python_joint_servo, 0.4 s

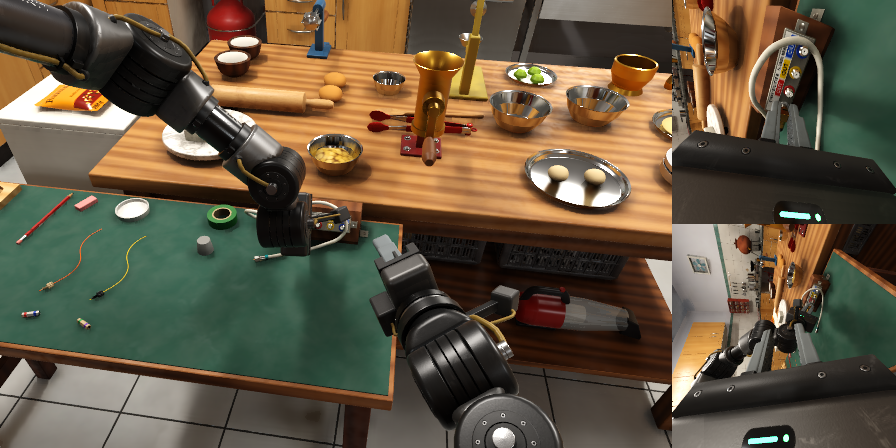R joints 16 12 -27 98 -46 -16 -84, 513 37 257, 40 88 -25, 21 -36 -91, 30. L joints 57 23 -108 66 -42 -65 -94, 595 348 53, 54 54 -64, -40 -50 -76, 11. Torso joints 900. Camera 194 -265 683, 47 60 -65, 80 -60 2
right.servo_j([0.276, 0.204, -0.469, 1.719, -0.794, -0.273, -1.470])
right.gripper.move(0.030)
left.servo_j([0.991, 0.404, -1.892, 1.144, -0.741, -1.137, -1.635])
left.gripper.move(0.011)
torso.move(0.900)

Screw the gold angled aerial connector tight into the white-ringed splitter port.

right.servo_j([0.275, 0.204, -0.469, 1.724, -0.794, -0.277, -1.469])
left.servo_j([1.049, 0.358, -2.026, 1.130, -0.834, -1.068, -1.894])
left.gripper.move(0.005)
